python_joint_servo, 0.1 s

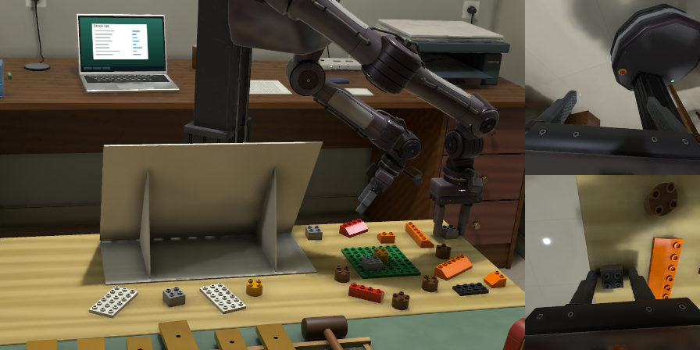R joints 61 1 -99 52 -65 -17 12, 467 13 757, -1 0 -100, -79 -61 1, 49. L joints -12 -3 29 73 9 -91 -29, 185 350 643, -46 -19 -87, 21 -97 10, 110. Torso joints 811. Base. Camera 642 -1711 1472, -33 88 -34, 93 37 6
right.servo_j([1.058, 0.014, -1.722, 0.909, -1.130, -0.304, 0.213])
right.gripper.move(0.049)
left.servo_j([-0.215, -0.045, 0.504, 1.276, 0.162, -1.583, -0.501])
left.gripper.move(0.110)
torso.move(0.811)
base.move(0.000, 0.000, 0.000)

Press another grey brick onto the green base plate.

right.servo_j([1.059, 0.018, -1.724, 0.921, -1.129, -0.315, 0.221])
right.gripper.move(0.009)
